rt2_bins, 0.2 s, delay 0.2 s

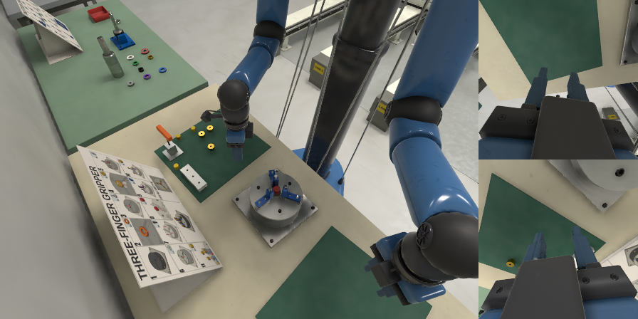R 420 -46 131, -1 1 -100, 75 66 0, 44. L 490 426 223, 0 0 -100, -48 -88 0, 35. Base. Camera 730 320 763, -37 -44 -82, -72 69 -5

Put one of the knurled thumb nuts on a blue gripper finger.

0 129 94 117 128 127 141 135 128 128 128 128 128 128 161 128 128 128
